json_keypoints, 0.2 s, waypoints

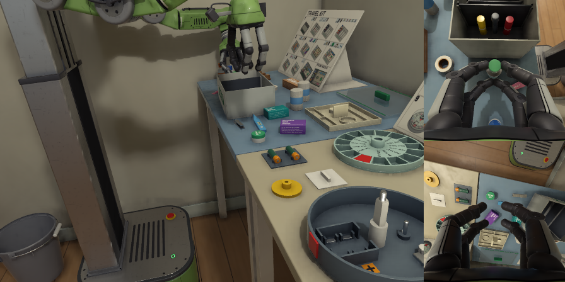R 434 -339 997, 0 0 -100, -22 97 0, 24, tips 18 -20 147, 18 20 147, -18 20 147, -18 -19 146. L 502 136 873, -4 -59 -81, -100 8 -1, 16, tips 19 16 146, 18 -16 146, -18 -6 147, -18 4 146. Base. Camera 247 -1069 1147, 10 91 -41, 98 -16 -11
{"right": {"points": [433.5, -339.8, 1117.3, 438.8, -360.8, 997.2, 428.9, -317.6, 997.4], "thumb": [18.4, -20.2, 146.7], "index": [18.4, 20.0, 146.6], "middle": [-18.4, 20.0, 146.6], "ring": [-18.4, -19.3, 146.4]}, "left": {"points": [506.5, 207.1, 969.8, 483.5, 137.6, 872.9, 519.9, 134.7, 873.3], "thumb": [18.6, 16.3, 146.1], "index": [18.4, -16.1, 145.6], "middle": [-18.4, -6.3, 146.5], "ring": [-18.4, 4.3, 146.4]}, "base": [0.0, 0.0, 0.000]}

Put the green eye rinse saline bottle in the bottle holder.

{"right": {"points": [433.5, -339.7, 1117.1, 439.0, -361.0, 997.1, 429.1, -317.5, 997.2], "thumb": [18.4, -20.7, 146.2], "index": [18.4, 20.3, 146.7], "middle": [-18.4, 20.3, 146.7], "ring": [-18.4, -19.6, 146.5]}, "left": {"points": [507.2, 206.7, 969.9, 491.7, 136.8, 872.9, 513.4, 135.1, 873.2], "thumb": [18.6, 8.0, 143.1], "index": [18.4, -4.3, 140.7], "middle": [-18.4, 6.7, 140.5], "ring": [-18.4, -8.9, 140.0]}, "base": [0.1, -0.1, -0.001]}
